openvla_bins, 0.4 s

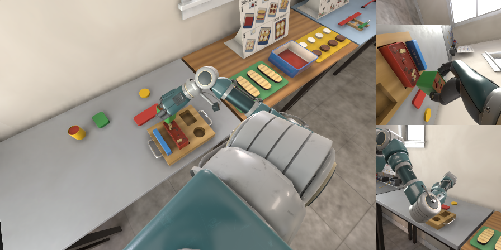R -87 -59 647, -46 10 88, -66 62 -42, 45, tips 15 16 125, 24 76 125, 7 76 125, -10 43 56, -22 42 51. Base. Camera 688, 0 -47 -88

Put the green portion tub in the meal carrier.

185 121 150 131 142 167 80 128 128 128 128 128 128 128 128 128 128 128 128 128 128 128 128 128 128
